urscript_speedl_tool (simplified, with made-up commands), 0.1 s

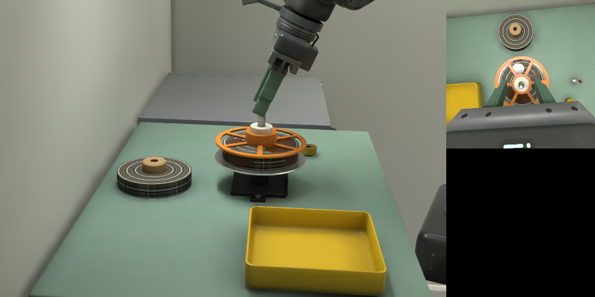R 67 294 1021, -38 92 3, 7 0 100, 54. Camera 441, 1 34 94, 100 -2 0

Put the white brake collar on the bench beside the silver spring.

speedl(in_tool([-0.033, 0.002, 0.087, 0.02, -0.01, 0.00]), a=5)
rq_move(130)
